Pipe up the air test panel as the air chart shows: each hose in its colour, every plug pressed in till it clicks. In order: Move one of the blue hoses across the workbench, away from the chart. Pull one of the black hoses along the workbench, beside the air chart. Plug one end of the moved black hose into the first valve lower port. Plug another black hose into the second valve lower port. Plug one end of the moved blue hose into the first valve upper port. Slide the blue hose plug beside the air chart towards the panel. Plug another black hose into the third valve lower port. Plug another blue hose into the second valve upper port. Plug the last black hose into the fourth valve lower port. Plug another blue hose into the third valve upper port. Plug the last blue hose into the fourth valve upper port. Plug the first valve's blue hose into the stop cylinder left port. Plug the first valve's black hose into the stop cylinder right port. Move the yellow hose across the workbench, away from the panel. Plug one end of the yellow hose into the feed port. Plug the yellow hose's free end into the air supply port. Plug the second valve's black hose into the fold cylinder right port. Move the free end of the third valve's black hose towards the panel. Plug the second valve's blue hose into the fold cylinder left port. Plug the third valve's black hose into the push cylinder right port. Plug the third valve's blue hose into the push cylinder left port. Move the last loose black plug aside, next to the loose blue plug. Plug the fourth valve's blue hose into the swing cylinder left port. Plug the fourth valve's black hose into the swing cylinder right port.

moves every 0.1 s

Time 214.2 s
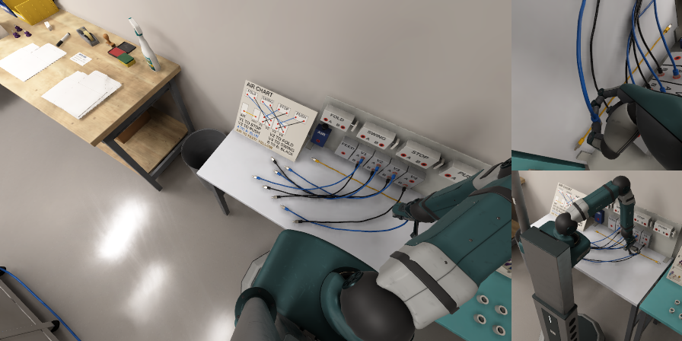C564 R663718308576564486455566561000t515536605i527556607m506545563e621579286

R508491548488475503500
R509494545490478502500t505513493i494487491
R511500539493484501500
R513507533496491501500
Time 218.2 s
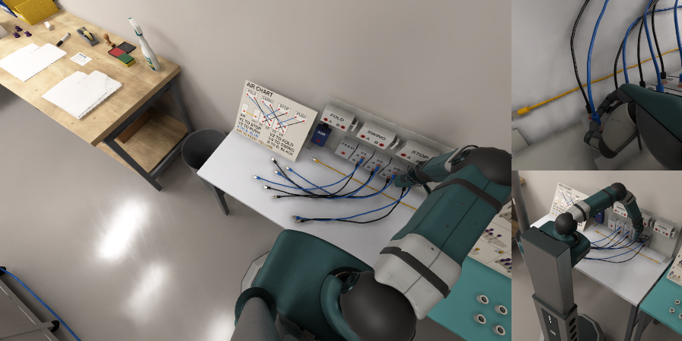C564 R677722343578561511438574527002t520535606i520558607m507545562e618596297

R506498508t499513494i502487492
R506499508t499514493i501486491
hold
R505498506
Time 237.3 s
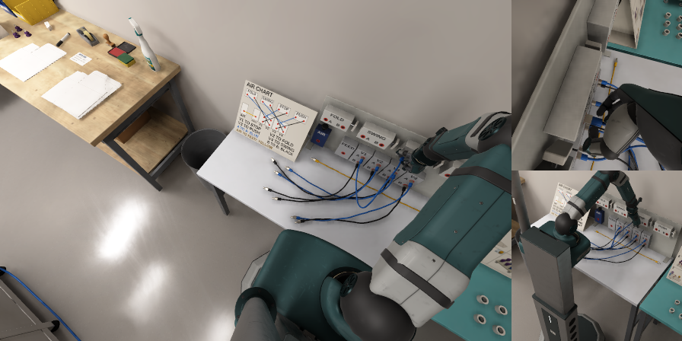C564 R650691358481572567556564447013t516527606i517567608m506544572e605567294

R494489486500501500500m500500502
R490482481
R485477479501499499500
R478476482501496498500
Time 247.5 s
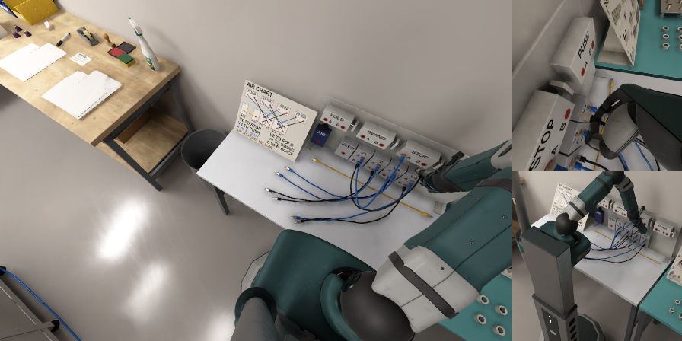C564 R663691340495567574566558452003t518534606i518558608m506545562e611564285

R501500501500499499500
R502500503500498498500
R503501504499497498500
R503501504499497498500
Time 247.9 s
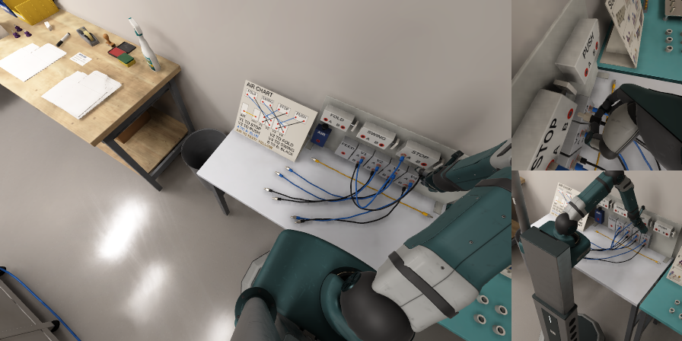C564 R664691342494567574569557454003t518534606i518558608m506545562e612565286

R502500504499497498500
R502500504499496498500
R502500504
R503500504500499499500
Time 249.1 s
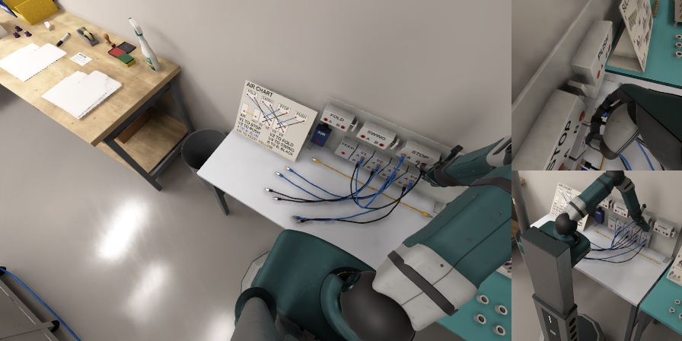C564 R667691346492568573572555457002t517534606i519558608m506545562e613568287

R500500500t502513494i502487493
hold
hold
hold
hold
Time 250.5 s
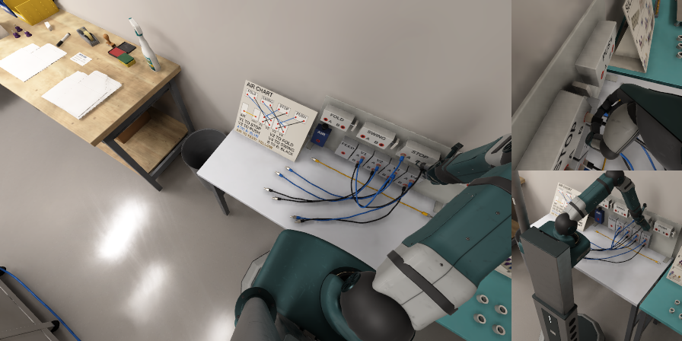C564 R668691348491568573572555458002t517534606i518558608m506545562e613568288

hold
hold
hold
R503499504
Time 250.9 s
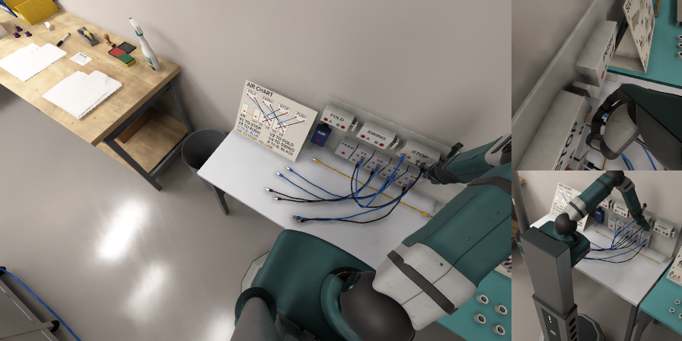C564 R668691349491568573572555458002t516535606i518558608m506545562e613569289

R501499501
R500500499500500500500
R499500497t502511495i502489494
Rt500504498i501496498
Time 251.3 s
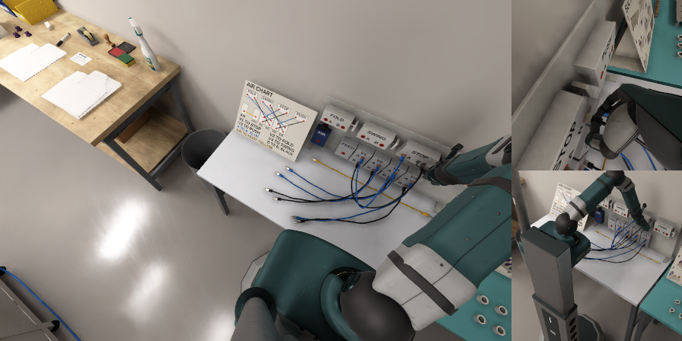C564 R667691347492568573572555458002t517534606i518558608m506545562e612568287

Rt499499500i500501500
Rt499497501i500503500
Rt499495500i499505499
Rt499494499i499508499m500499505
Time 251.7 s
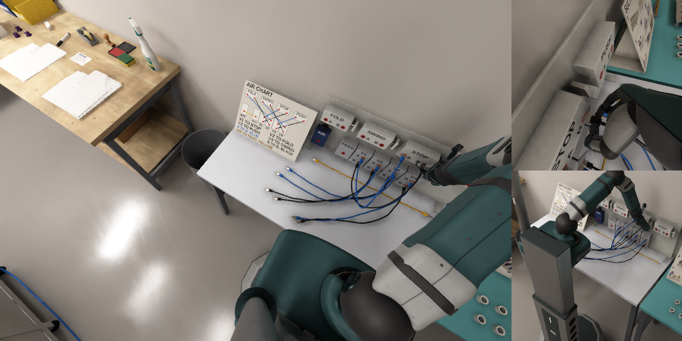C564 R667691347492568573572555458007t517531607i518561608m506545562e612568287

Rt500494500m500499506
Rt501498500i500503500m500500506
R500500499m500500506
R499499497m500500505
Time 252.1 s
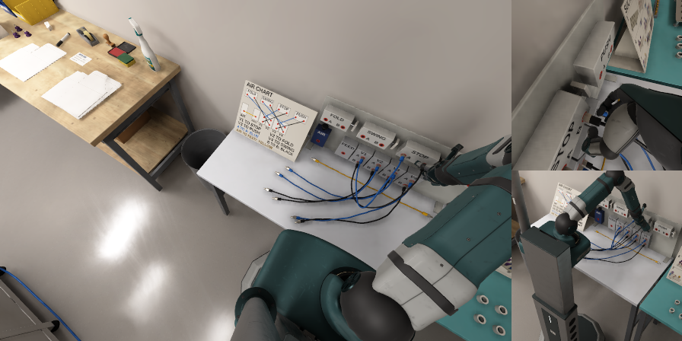C564 R667691347492568573572554458014t517527606i518567607m506544570e612568287

R497496494500501500500m500499504
R494490487m500499503
R490485482500501500500
R488479481m500500501
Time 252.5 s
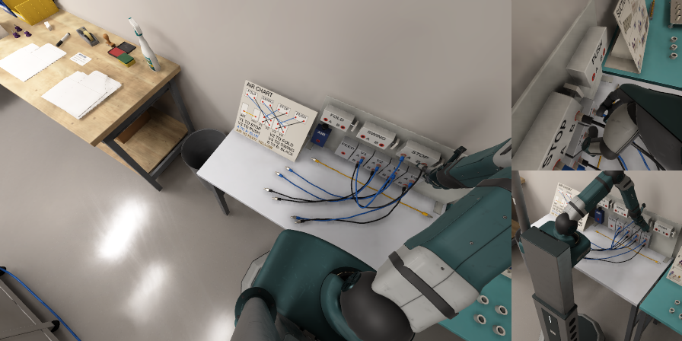C564 R666688343493568573572554457013t517527606i518567607m506543574e611563284

R485477483499498499500
R480481493497491497500
R473487504495484494500
R467494516494477492500
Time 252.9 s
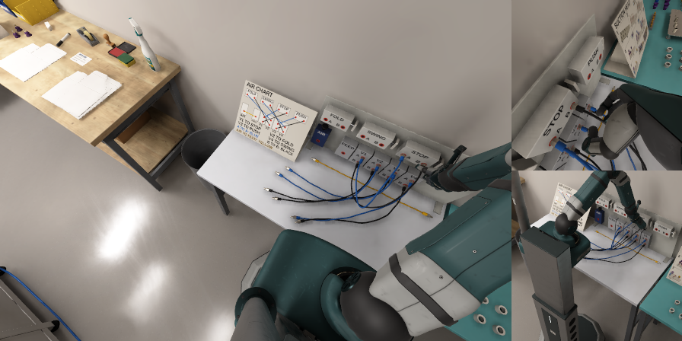C564 R657680339488571570579549464013t517527606i518567607m506543574e605554281

R464500523493472491500
R463502527492470490500
R462502527493470489500
R462502527494471489500
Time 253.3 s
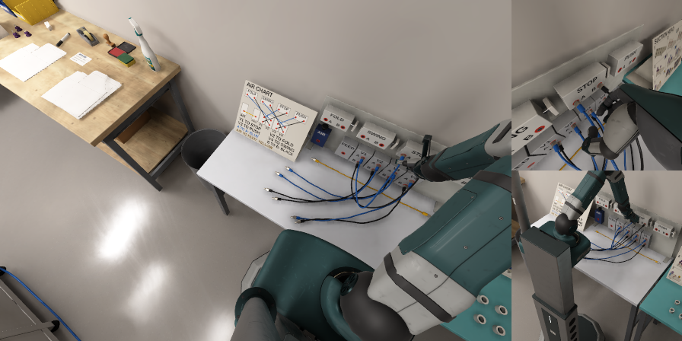C564 R641680348473581553594534496013t517527606i518567607m506543574e599553286

R462502526494471489500
R463503525494472489500
R464505524495473489500
R462507523496473489500
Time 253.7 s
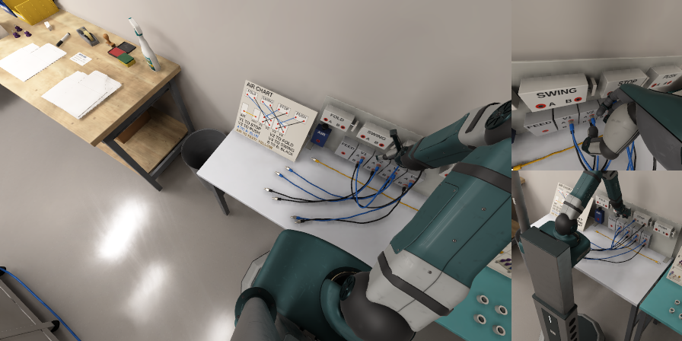C564 R626682357469589533592519533013t517527606i518567607m506543574e593554291

R460510523496472488500
R461513522496473488500
R463517521496475489500
R468525519497479491500
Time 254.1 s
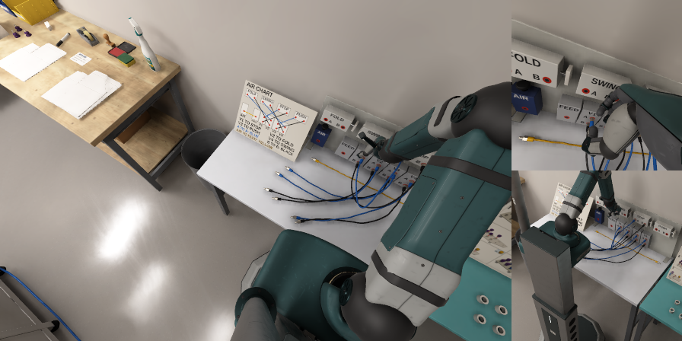C564 R611688365476596516575508566013t517527606i518567607m506543574e587558299

R473534517498483493500
R478541516499487495500
R482545515500490496500
R484547514500491496500
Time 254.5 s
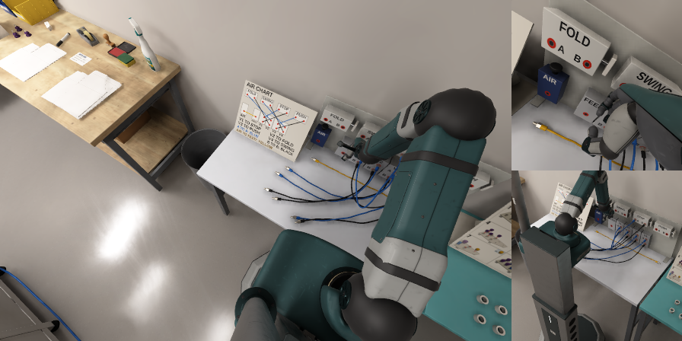C564 R603702371481598509561504579013t517527606i518567607m506543574e585572309

R484547513500490496500
R484545512500491496500
R485543512500492496500
R486542512500492497500
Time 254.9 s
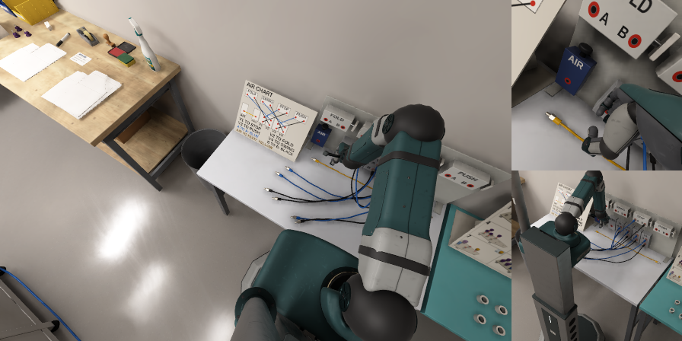C564 R596724377486599506549502587013t517527606i518567607m506543574e583589317

R487539511500492497500
R490530508500494497500
R493519506500496498500
R496509503
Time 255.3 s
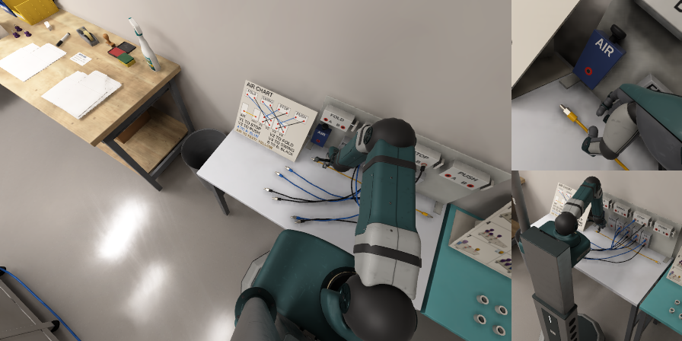C564 R591737380490599504540501591013t517527606i518567607m506543574e580602320

hold
hold
hold
R498502501502502502500t500501500i500499500
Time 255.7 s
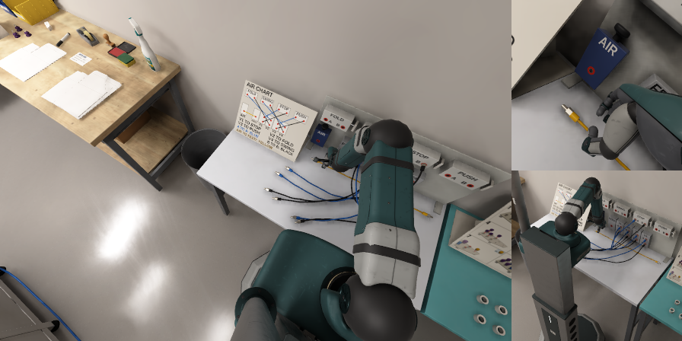C564 R591738381490599504540500591013t517527606i518567607m506543574e580603320

R496505504503505504500t500505499i500496499m500500498
R493508506504508507500t500502500i500499500m500500499
R490511508505510509500t500505499i500496499m500500498
R489513508505511509500t500499500i500499500m500500501
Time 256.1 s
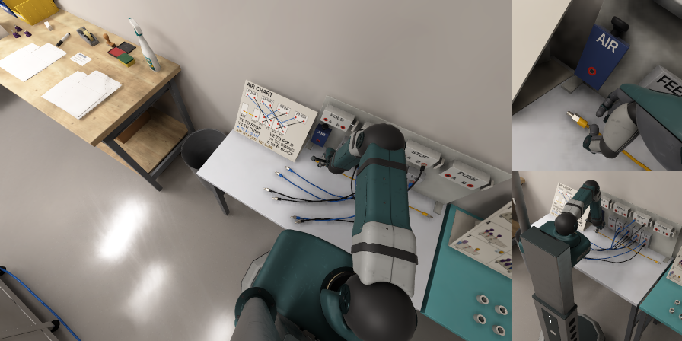C564 R587741384480597512552500586007t517531606i518563607m506543573e578608321

R490514509505510509500t500502499i500496499m500500499
R493515506504507506500t500499500i500500501m500500501
R497515502502503503500t500499501i500501501m500500501
R499512500
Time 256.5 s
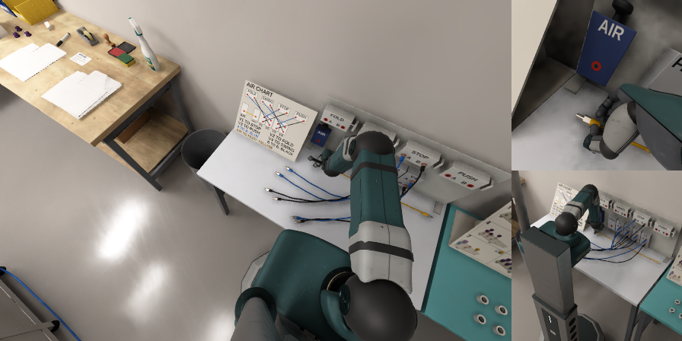C564 R585747386474595518559500581008t517530606i518563608m506543574e577615321

R500509500
hold
Rt500505500i500495500
hold
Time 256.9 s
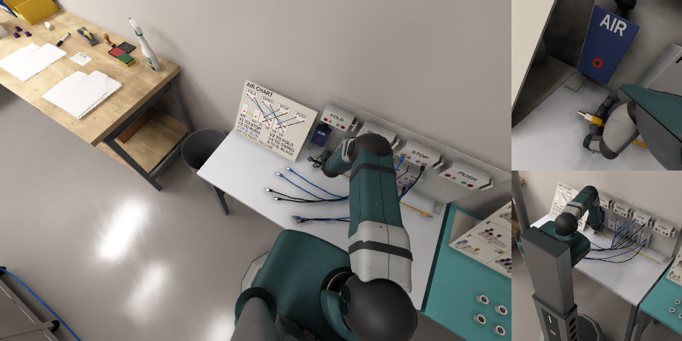C564 R585749387475595518559500581005t518532606i518561607m506543574e577617321

hold
Rt500500499i500498499
R500501499t500506497i501493496m500500498
Rt501511494i502489493m500500497
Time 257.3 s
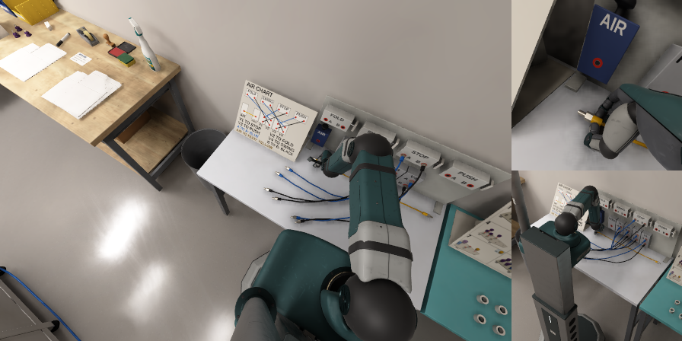C564 R585749386475595518559500581003t518533605i518559607m506543573e577617321

Rt501513494i502488494m500500497
Rt501511495i502490495m500500497
Rt501506497i501495498m500500497
Rt500503498i500497499m500500497
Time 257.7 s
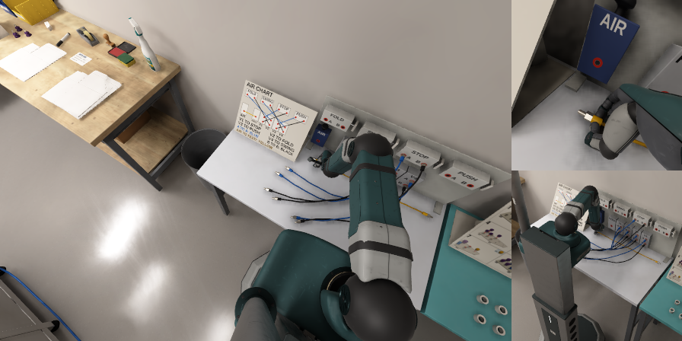C564 R585749386475595518559500581002t518534605i519558606m506543569e577617321

R500499500m500500497
R500497500t500504498m500500497
R498493500m500500497
R496488498t501506498i501494499m500500497
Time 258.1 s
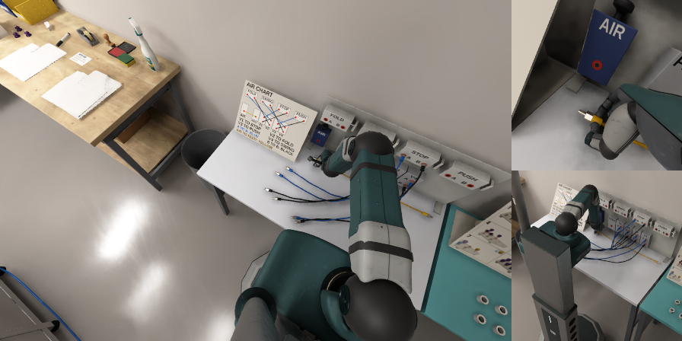C564 R584747386474595518558500581002t518534606i518559606m507543565e577616321

R490481496500498500500m500501498
R483476494500497500500
R471475489500496501500t501508496i501493497m500502499
R459477485501494501500t501510495i501492496
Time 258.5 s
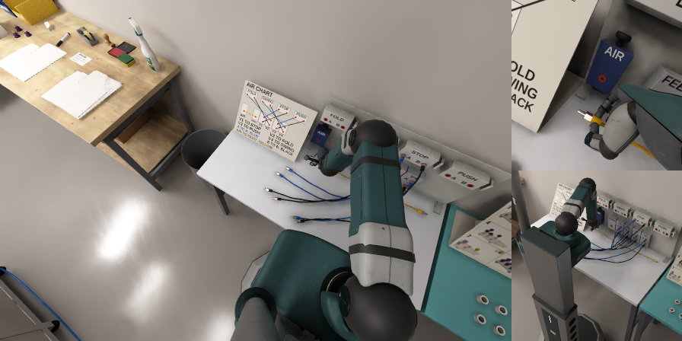C564 R575737382473595518555500584003t518534606i518558607m507545563e573606322

R449481484501492501500t501511494i502491496
R443486487501491502500t501512493i502490495
R440491496501490502500t501514492i502489494
R439495505501490502500t502515492i502487493
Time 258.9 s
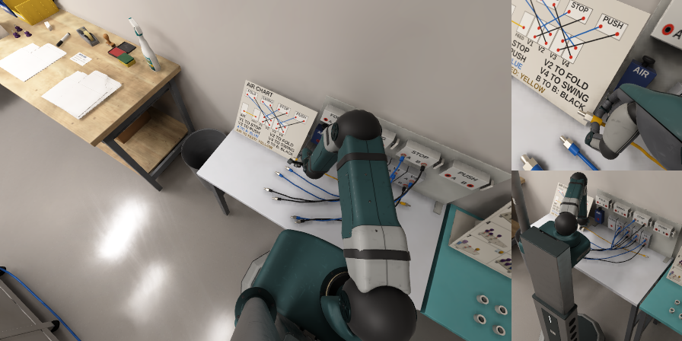C564 R552732379469594516543499590002t517535606i518558607m507545563e560598323

R441497512500491503500
R443499516500492503500
R443500517501492503500
R441500515501492503500
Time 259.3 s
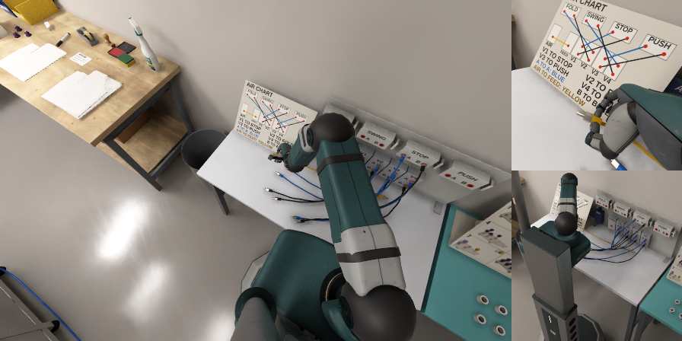C564 R528731385464593512532500595002t517535606i521558607m507545563e547600322

R439500509501491503500
R438499505501491502500
R440499502501492502500
R442500500501492503500
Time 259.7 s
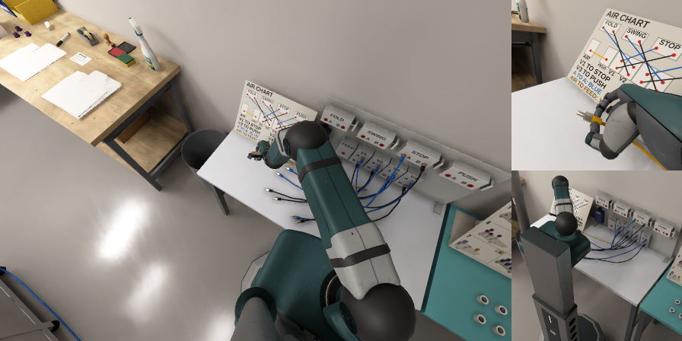C564 R503731387460591508520500598002t517535606i521558607m507545563e534604320

R441502500501492502500
R440505500500492502500
R441511500500492502500
R445516500500493502500
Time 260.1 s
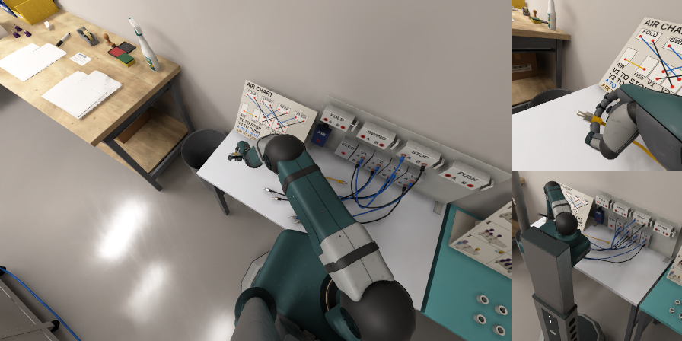C564 R478735387457590503508500600002t517535606i521558607m507545563e522611316

R456520500500494501500
R469523500501496501500
R484523499501498501500
R495521499
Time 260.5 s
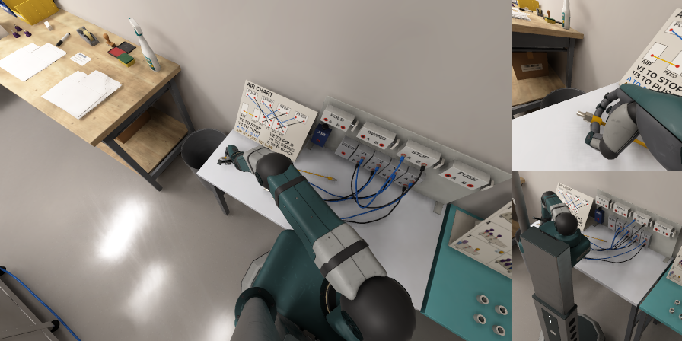C564 R467744387456590501503500600002t517535606i521558607m507545563e517626312

R500516500
R501511500t503511494i499491496
R501505500t503506497i499495498m500500499
hold
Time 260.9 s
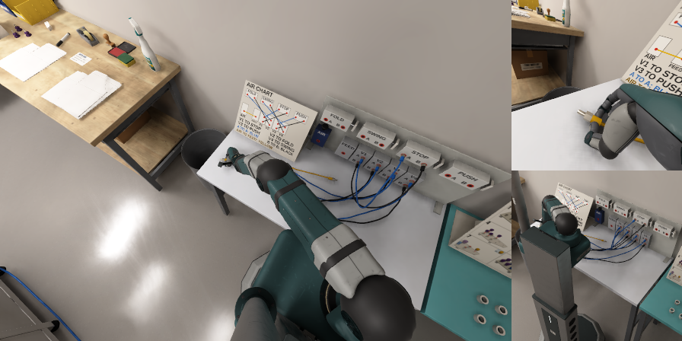C564 R467748387456590501503500600003t519534606i518558608m507545562e518632311

Ri501495498
hold
Rt500505497i500496498m500500501
R500500500t500502499i500499499m500500501
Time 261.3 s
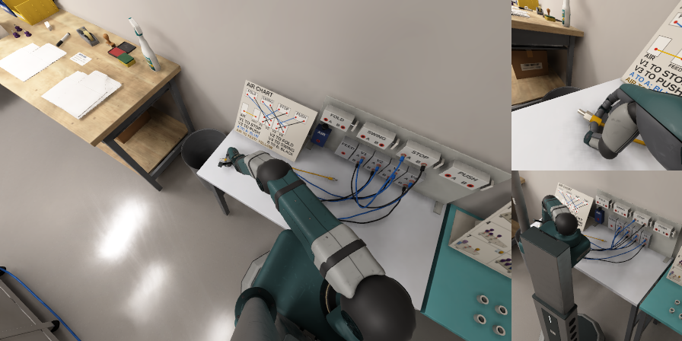C564 R467748387456590502503500600003t519534606i518559608m507545562e518632311

Rt500499500i500501500m500500499
Rt500496502i500503500m500500499
Rt500495501i500504500
Rt498491500i499511499m500499505
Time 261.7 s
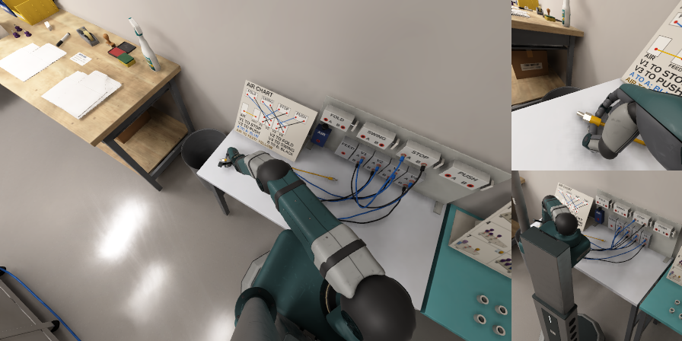C564 R467748387456590502503500600010t519529607i518563608m507545562e518632311

Rt498493500i499508500m500498507
Rm500499506
Rt499500499m500500506
R500495500m500500506
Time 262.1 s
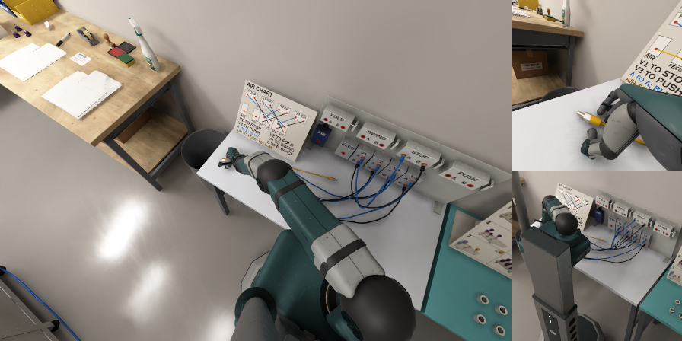C564 R467748387456590502503500600018t517524607i517570608m507544570e518632311

R502488499
R508479498500500499500
R516473497501499497500
R530473494502499495500
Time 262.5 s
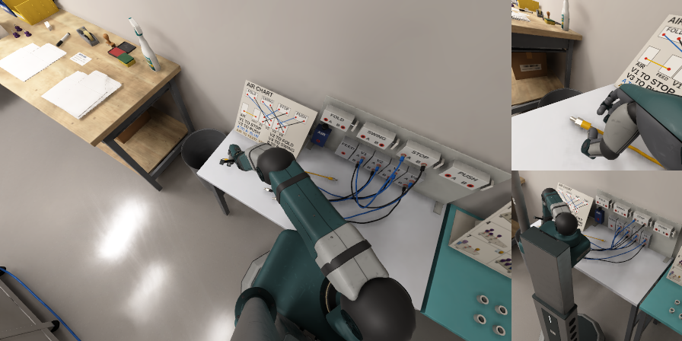C564 R472739386458591502502498600017t517525606i517570608m507544574e518621313

R543477490502499493500t501502500i500499500m500500501
R551482488502499492500t500502500i500497499m499500500
R556487487502499491500t500502500i500497500
R558492487501499491500t500502499i500497499m500500499
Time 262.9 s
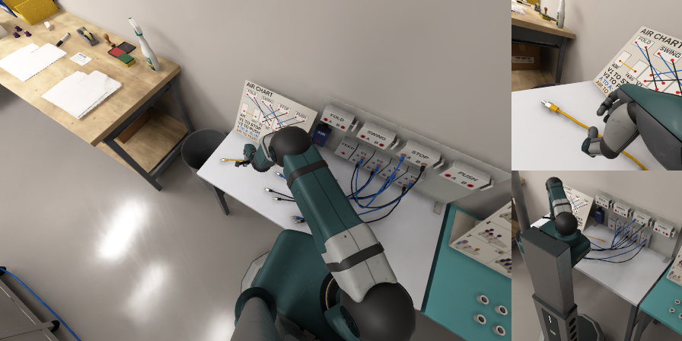C564 R494732381468595505500495600014t517526606i517567607m506544574e525605317

R560495487501499490500t500501500i500499500m500500501
R561495487501499490500t500501500i500498500m501500500
R561494487501500490500t500499501i500500501m500500501
R561492487501500491500t500500501
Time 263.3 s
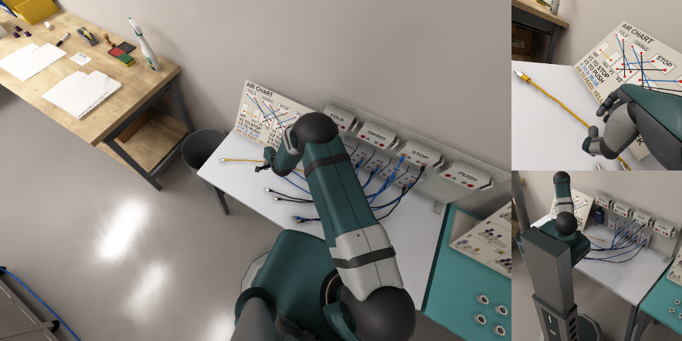C564 R519730376482598507499493600013t517527606i517566608m506543574e536597320

R561490486500501491500
R560488487499501491500
R560487487499501491500
R560484487499501491500
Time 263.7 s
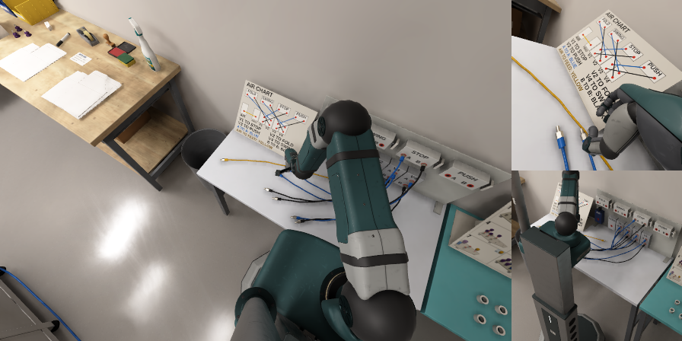C564 R544724370495600507500493600013t517527607i517566608m506543574e550589321

R559481488499502491500
R557477488499502492500
R555475488498502492500
R555473488497502492500
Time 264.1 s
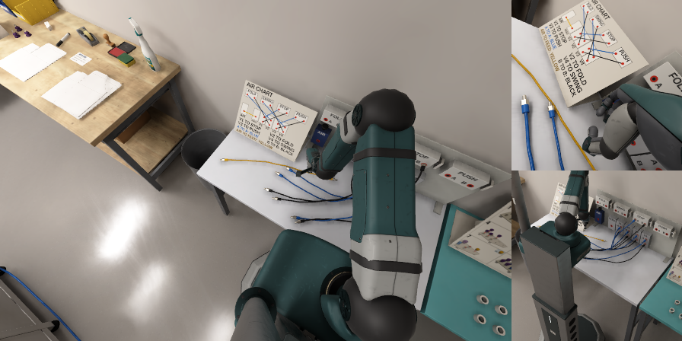C564 R567715365507600505502495600013t517527607i517566608m506543574e564578317

R555474488497503492500
R553480489498503493500
R550489490498503494500
R544506490497503495500
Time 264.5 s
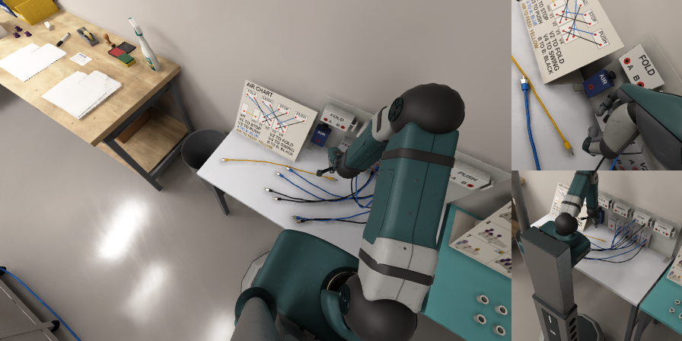C564 R588708360516599501506498600013t517527607i517566608m506543574e575570311

R538522492498504497500
R534534493499505498500
R531538493499505498500
R529539493499504498500
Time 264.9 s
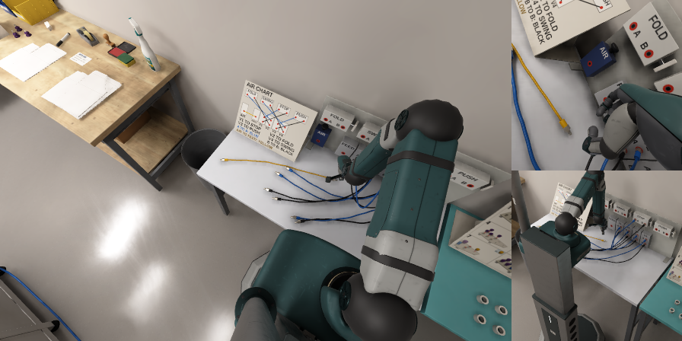C564 R602722357519598498512500599013t517527607i517566608m506543574e585581313

R526535493500504498500
R520526495500503499500
R513517497500502499500
R506508498
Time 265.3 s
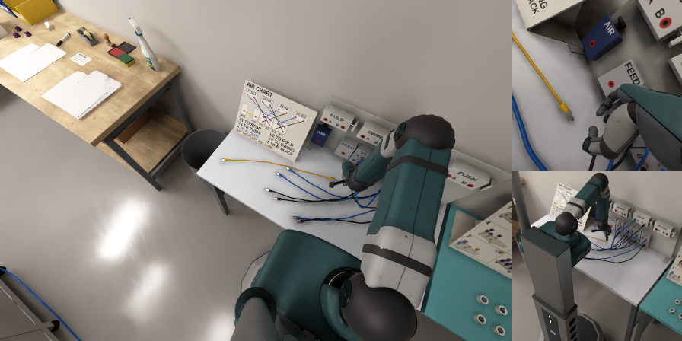C564 R609732355520598497516500599013t517527607i517566608m506543574e591592315

hold
hold
R501500500
R500501501t500501499i500499499
R495505503500500501500t500503499i500497499m500500499
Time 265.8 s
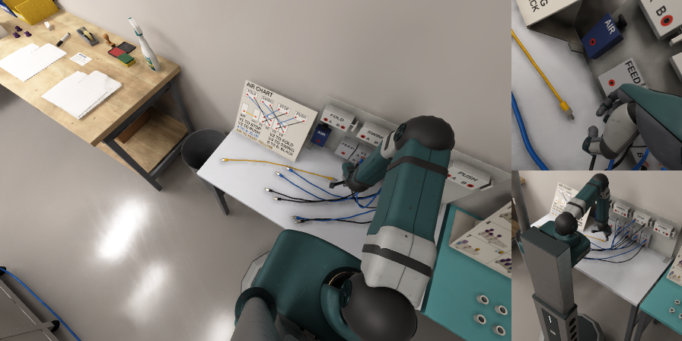C564 R609733355520598497516500599012t517528607i517566608m506543574e592593315

R489511506500500502500t500500499i500499500m500501500
R482519511501499503500t500502499i500498499m500500499
R477525513501498503500t501500500i500500501m500500501
R481526511500499503500
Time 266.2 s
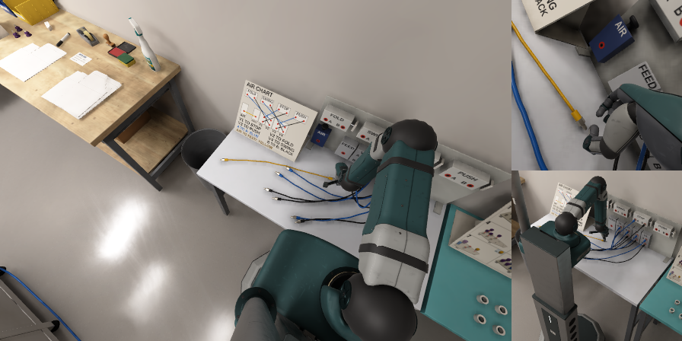C564 R603740359517599498515500599010t517530606i518565607m506543574e588601317

R488523506t500503501i500497501
R495517502t500502499i501497498m500500499
R498511501501499500500t500503500i500497499m500501500
R499505501501496497500t500502499i500497498m500500499
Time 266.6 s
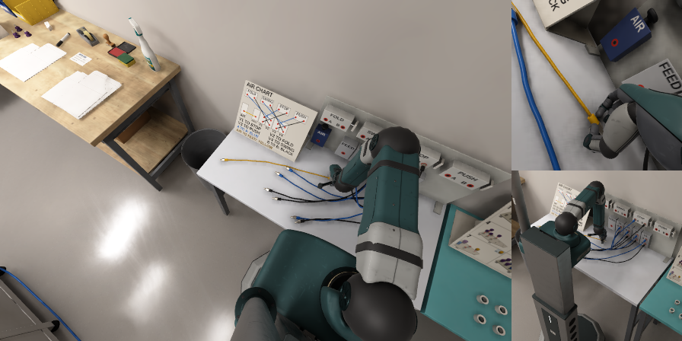C564 R599747361515599498514500599006t518532606i518562607m506544574e586608319

R499501500500492494500t500501501i500499501m500500501
R499500500500487490500t500501499i500498499m500500499
R499500500500484487500t500501499i500498499m500500497
R499500500501482485500t500502499i500496499
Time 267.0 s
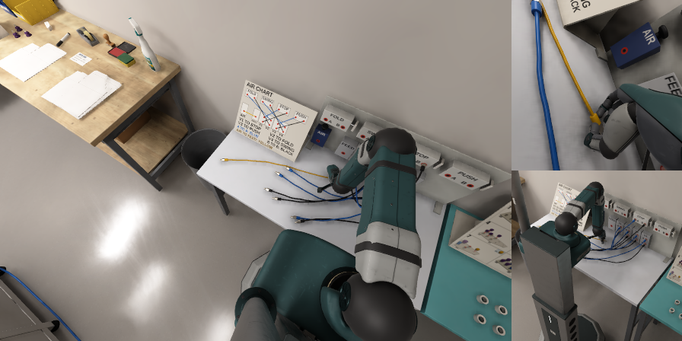C564 R600748361528596501497499600005t518533605i518561607m506544573e585609319

R499500500502482484500m500500497
R499500500502485485500i500498500m500500497
R500500499502489488500t500501500m500500498
R500501499501494493500i500499500m500500501
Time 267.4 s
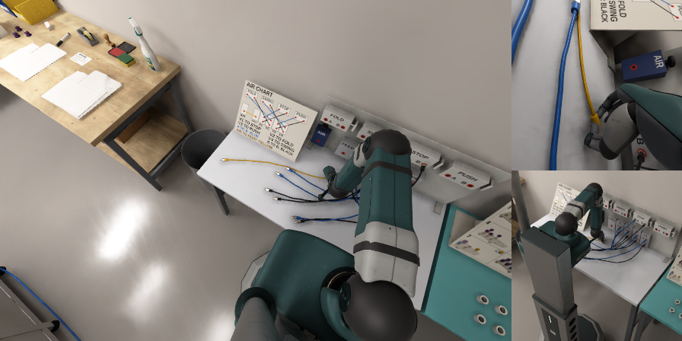C564 R600747362546588512475499597004t518533606i518560607m506544569e584612320

R500502500t500499500i500501500
R500503500t500497501i500503500m500500502
R500504500500500500500t500502499i500498499m500500504
Rt500509497i501492497m500500501
